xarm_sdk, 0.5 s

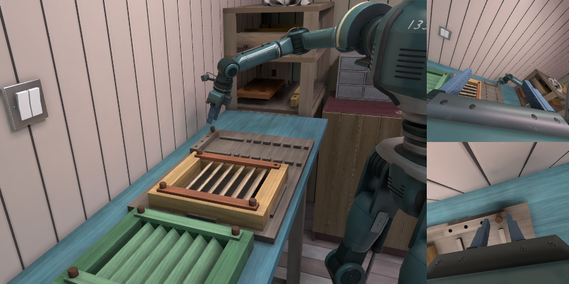R 445 -537 98, 26 -20 -94, -62 -79 0, 36. L 284 101 574, 59 -78 -18, -71 -62 35, 110. Base. Camera 713 720 529, -19 -90 -38, -97 22 -4
right.set_servo_cartesian([444.6, -537.2, 97.5, -179.8, -19.3, -38.1])
right.set_gripper_position(279)
left.set_servo_cartesian([283.8, 100.6, 574.2, 117.6, -66.8, 11.6])
left.set_gripper_position(850)
base.move(0.0, 0.0, 0.0)

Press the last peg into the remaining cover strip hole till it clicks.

right.set_servo_cartesian([444.6, -537.0, 85.0, -179.9, -19.3, -38.5])
left.set_servo_cartesian([283.7, 100.7, 574.2, 117.5, -66.8, 11.6])
